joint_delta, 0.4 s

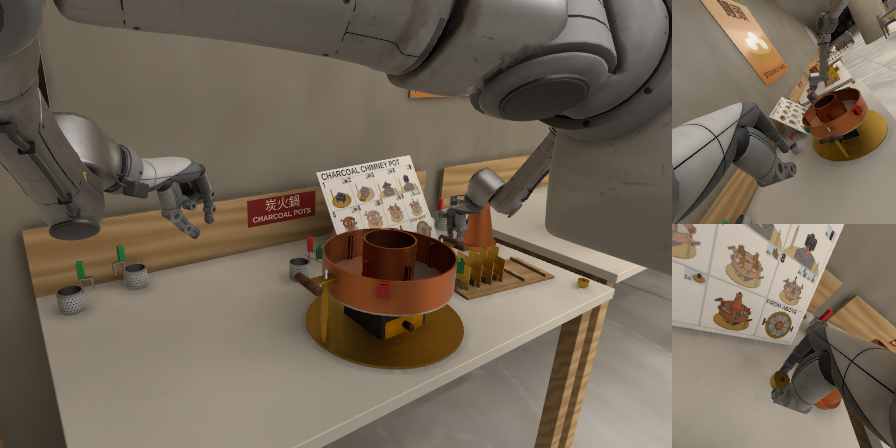R joints 65 53 -123 65 25 -22 122, 725 -473 57, 0 0 -100, 91 -40 0, 11, tips 15 31 134, 17 69 135, 7 47 74, -11 44 66. L joints 58 92 -97 103 9 38 56, 547 359 319, 18 -39 -91, -38 82 -42, 8, tips 16 -33 134, 17 -67 136, 7 -47 80, -11 -43 71. Torso joints 856. Base. Camera -148 594 577, 76 -55 -34, -57 -82 3

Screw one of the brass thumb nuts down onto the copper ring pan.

R601605487715481438456489t501513497i502487496m500500495r500501495 L498498500499502499497499t500500500i500500500m500500500r500500500 T502 B500500500
